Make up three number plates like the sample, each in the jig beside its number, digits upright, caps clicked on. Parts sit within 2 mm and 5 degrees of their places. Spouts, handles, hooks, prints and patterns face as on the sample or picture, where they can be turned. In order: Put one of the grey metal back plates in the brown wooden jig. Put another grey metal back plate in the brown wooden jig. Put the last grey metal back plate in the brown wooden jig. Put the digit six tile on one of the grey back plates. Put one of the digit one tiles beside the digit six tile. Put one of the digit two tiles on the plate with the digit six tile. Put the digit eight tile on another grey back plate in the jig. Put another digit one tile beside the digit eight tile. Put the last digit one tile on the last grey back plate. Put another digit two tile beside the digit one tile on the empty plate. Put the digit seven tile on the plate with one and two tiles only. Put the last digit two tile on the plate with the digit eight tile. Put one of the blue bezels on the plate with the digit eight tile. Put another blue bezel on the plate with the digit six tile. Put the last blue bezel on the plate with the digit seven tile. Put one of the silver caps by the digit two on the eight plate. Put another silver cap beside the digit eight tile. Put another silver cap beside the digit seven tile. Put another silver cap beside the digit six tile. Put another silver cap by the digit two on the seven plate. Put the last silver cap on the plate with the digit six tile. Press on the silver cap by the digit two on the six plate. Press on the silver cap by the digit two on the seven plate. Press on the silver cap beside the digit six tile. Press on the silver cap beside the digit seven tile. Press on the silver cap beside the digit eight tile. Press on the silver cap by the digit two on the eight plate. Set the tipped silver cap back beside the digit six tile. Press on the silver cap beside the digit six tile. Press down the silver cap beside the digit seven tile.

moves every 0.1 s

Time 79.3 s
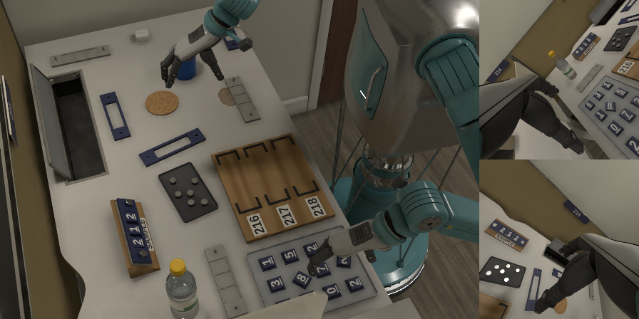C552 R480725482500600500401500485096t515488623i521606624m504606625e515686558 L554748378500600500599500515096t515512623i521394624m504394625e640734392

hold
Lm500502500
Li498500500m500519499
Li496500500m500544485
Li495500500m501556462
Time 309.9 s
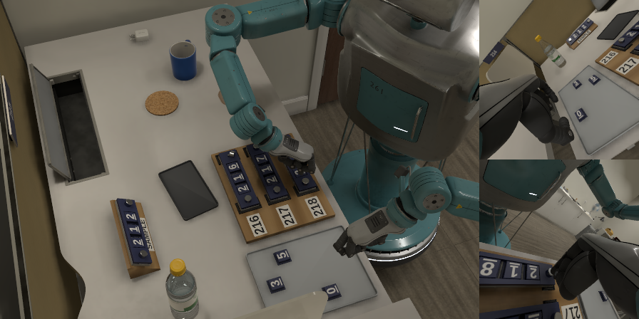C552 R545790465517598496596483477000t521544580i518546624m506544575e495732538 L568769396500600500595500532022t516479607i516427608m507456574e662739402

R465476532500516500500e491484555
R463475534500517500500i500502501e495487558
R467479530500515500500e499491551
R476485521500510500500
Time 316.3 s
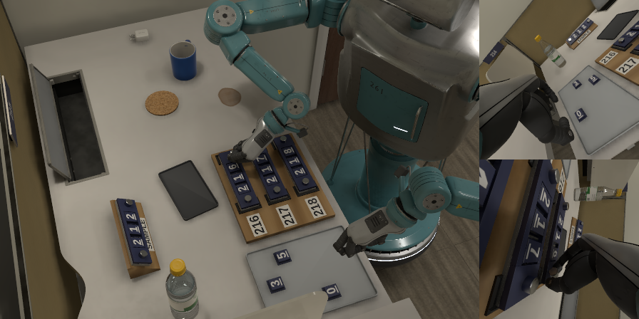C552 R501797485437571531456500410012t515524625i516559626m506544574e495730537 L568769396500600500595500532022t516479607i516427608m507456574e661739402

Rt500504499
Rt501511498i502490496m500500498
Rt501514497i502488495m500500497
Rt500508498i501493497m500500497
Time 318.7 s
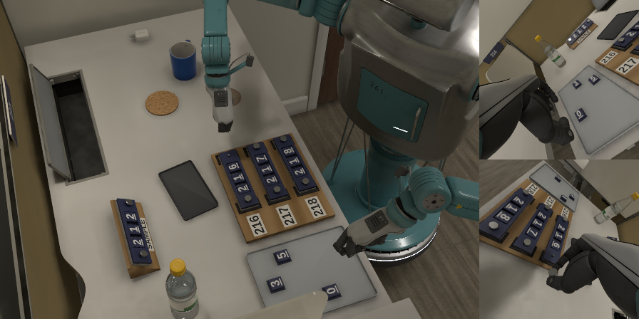C552 R496784499503597523509522403007t515527624i516554625m506545563e497725582 L568769396500600500595500532022t516479607i516427608m507456574e662739402

R493501513502488476500
R493501512502488477500
R493501512502488477500i501484493
R493501513502488477500
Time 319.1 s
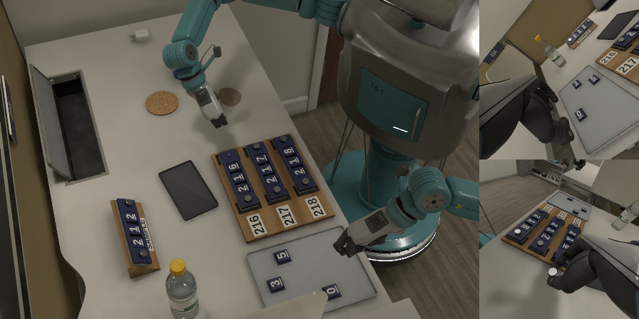C552 R494785505531591528533517407006t514528624i519554626m506545563e495728578 L568769396500600500595500532022t516479607i516427608m507456574e661739402

R493502512501489477500e493507473
R493506512501489477500t504515496e494509469
R494510511501489478500
R496520508502492484500
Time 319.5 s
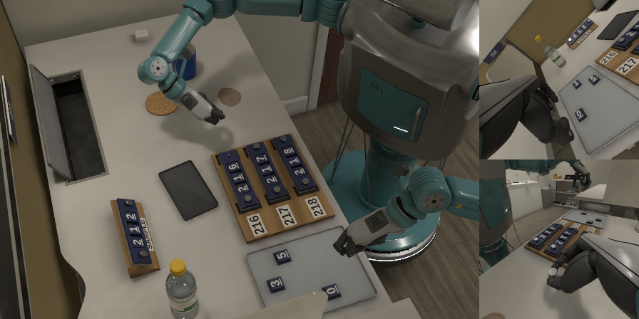C552 R492786510555575536551504414007t515528624i518554626m506545563e493732565 L568769396500600500595500532022t516479607i516427608m507456574e662739402

R497528504501495491500
R498532502
R499532501
R500528501t504513497i500487495
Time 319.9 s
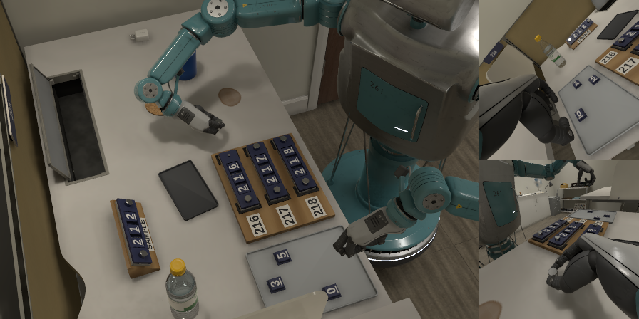C552 R491799512559570539555500417007t515528624i518554626m506545563e493741557 L568769396500600500595500532022t516479607i516427608m507456574e661739402

R500521500t503508498i499492497
R500514500t503507499i499493498
R500509500
hold
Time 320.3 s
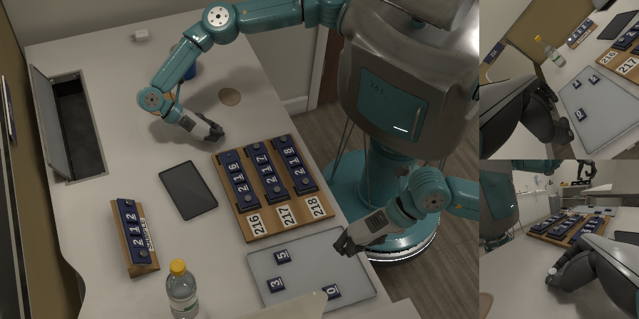C552 R491805512559571539555500417008t518527625i516554626m506545563e494744555 L568769396500600500595500532022t516479607i516427608m507456574e661739402

Rt500509498i501493497
Rt500511497i501492497
Rt500512497i502490496
Rt500510498i501492497
